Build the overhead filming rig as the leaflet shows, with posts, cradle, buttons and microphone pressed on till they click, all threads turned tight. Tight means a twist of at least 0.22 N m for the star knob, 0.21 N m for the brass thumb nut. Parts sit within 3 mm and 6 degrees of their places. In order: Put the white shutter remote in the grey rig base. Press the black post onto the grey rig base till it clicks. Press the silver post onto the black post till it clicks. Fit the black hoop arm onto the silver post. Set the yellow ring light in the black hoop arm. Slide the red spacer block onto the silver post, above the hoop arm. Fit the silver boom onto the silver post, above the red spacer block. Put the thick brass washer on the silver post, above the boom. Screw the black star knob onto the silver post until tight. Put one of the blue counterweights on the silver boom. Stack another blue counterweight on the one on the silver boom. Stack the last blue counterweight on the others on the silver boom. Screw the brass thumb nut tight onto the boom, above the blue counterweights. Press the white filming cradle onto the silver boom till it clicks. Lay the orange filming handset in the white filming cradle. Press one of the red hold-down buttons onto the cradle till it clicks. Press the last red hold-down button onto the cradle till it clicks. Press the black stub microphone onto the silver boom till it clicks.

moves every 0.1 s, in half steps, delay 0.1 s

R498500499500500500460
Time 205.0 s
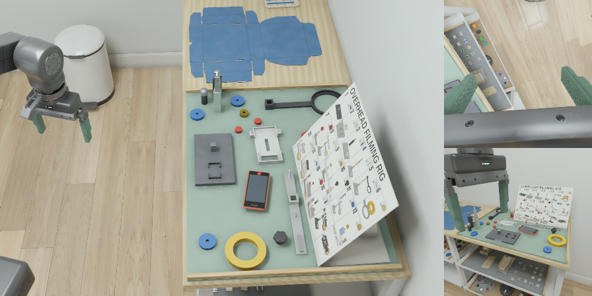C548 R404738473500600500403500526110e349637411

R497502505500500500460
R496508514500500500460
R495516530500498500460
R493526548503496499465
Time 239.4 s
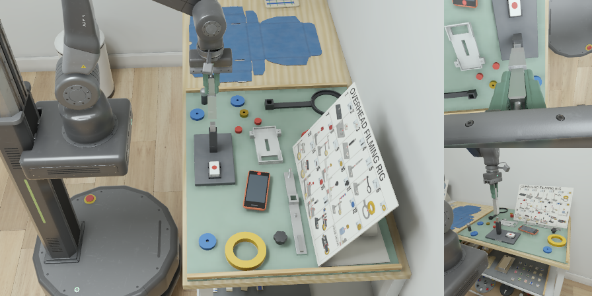C548 R491754527500600501400500498016e419638532

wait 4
R499498502
hold
R499498502
hold
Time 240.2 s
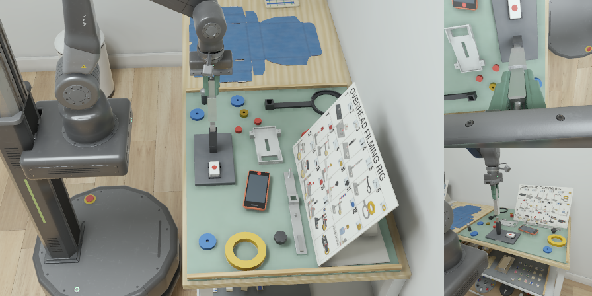C548 R491755526500600500400500498016e419638532

hold
R500510500500498500500
R502520501
R501526503
R499524502
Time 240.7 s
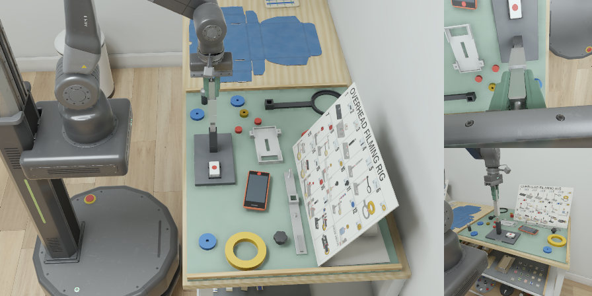C548 R491757526500600500400500497016e421638532

R498518499
R498512499
R500508500
hold
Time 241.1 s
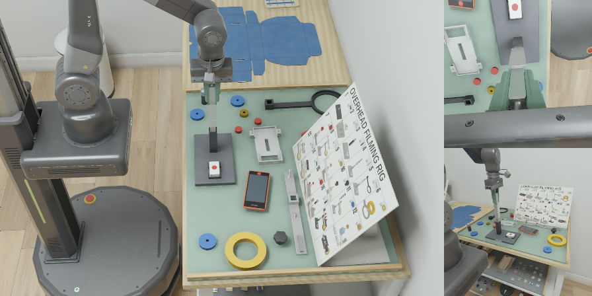C548 R491761527500600500400500497016e425639533

hold
R499512502
R499524502
R500524500
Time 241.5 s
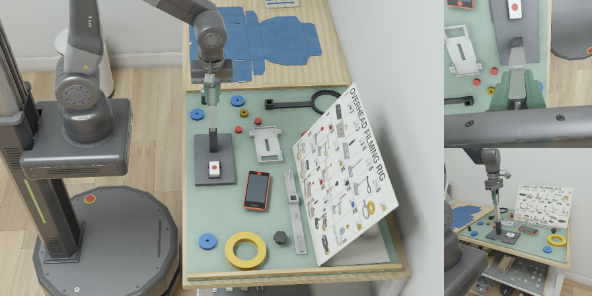C548 R491763527500600500400500497016e426639533

R500518500
R500510500
hold
hold
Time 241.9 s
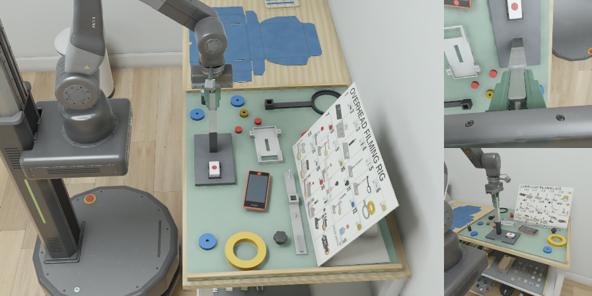C548 R491767527500600500400500497016e429640534

R500510500
R500518500
R500524500
R500530500
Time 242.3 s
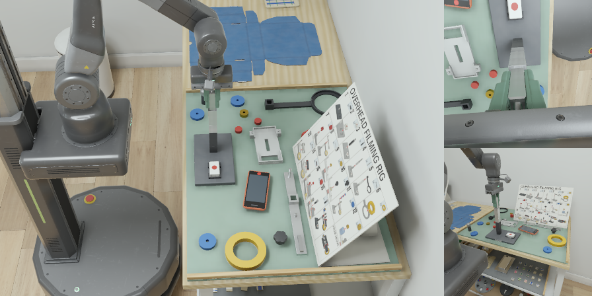C548 R491767527500600501400500497016e430640534

R502532501
R502534501
hold
hold
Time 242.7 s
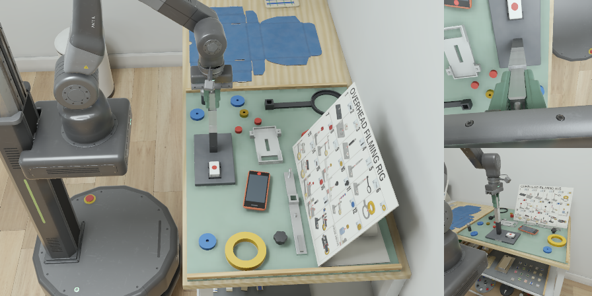C548 R491767527500600500400500497016e430640534

hold
R502524501
R500516500
R500506500
R500498500
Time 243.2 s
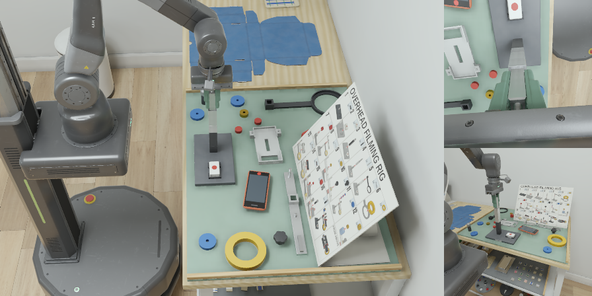C548 R491767527500600500400500497016e430641534

R499496502
hold
hold
R502496501500500500516
hold
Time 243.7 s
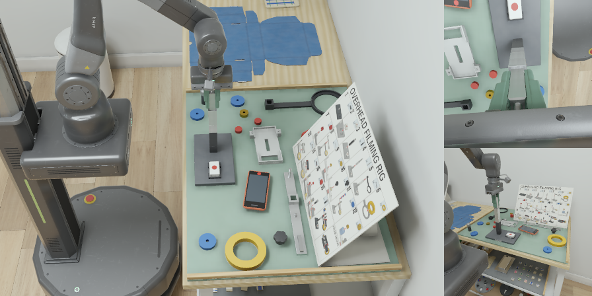C548 R491767527500600500400500497016e429640534

hold
hold
hold
hold
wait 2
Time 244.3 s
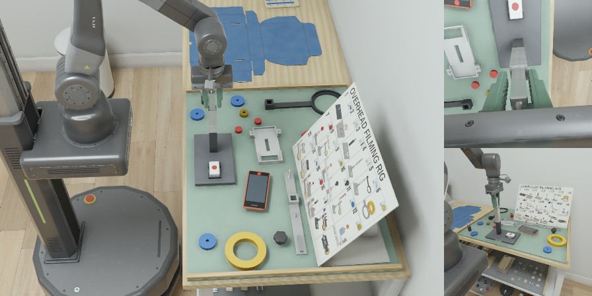C548 R492767527500600500400500497032e429640534

R497498501
R497488501
R498474499
R498458499
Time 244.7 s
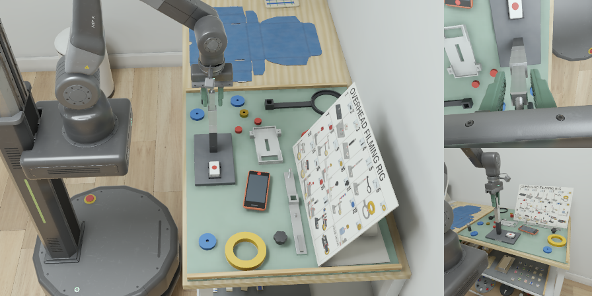C548 R491765527500600500400500497032e428640534

R498446499
R498442499
R498442499500500500516
R499442502
